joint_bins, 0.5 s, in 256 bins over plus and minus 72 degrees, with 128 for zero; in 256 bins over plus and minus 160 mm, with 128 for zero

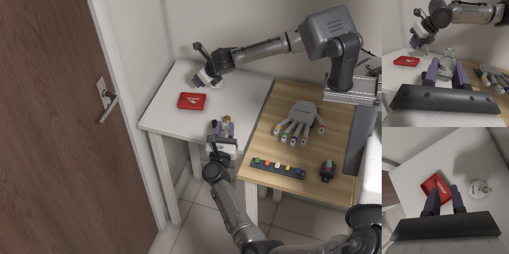R joints 63 60 -77 82 47 -51 -120, 643 -488 875, 60 -20 -78, -38 -92 -6, 26. L joints 37 -8 -58 62 140 -34 71, 491 -268 894, 7 -98 21, -100 -7 0, 31. Torso joints 312. Base. Camera 166 752 2131, 27 -61 -75, -95 -29 -11

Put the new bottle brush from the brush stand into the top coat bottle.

139 119 131 88 175 91 93 81 128 128 128 128 128 128 128 1 128 128 128 128
